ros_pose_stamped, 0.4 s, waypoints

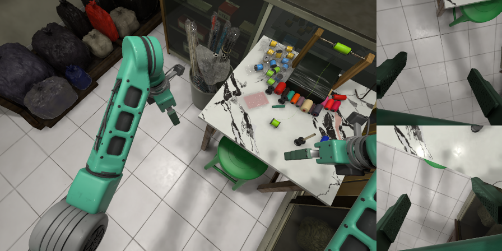R 425 -288 228, 10 14 -99, 18 -98 -12, 104. L 507 140 176, 2 -13 -99, -75 -65 7, 104. Base. Camera 254 13 723, 35 8 -93, 23 -97 0
right_pose: {position: {x: 0.4252, y: -0.2877, z: 0.2276}, orientation: {x: -0.993, y: -0.088, z: -0.055, w: 0.064}}
right_gripper: {position: 0.1040}
left_pose: {position: {x: 0.5065, y: 0.1397, z: 0.1756}, orientation: {x: 0.908, y: -0.412, z: 0.038, w: 0.056}}
left_gripper: {position: 0.1040}
base: {forward: 0.0000, left: 0.0000, turn_left: 0.000}

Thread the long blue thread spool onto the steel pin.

right_pose: {position: {x: 0.4253, y: -0.2876, z: 0.1774}, orientation: {x: -0.993, y: -0.088, z: -0.055, w: 0.064}}
left_pose: {position: {x: 0.5065, y: 0.1397, z: 0.1255}, orientation: {x: 0.908, y: -0.412, z: 0.038, w: 0.056}}
base: {forward: -0.0001, left: 0.0001, turn_left: 0.000}
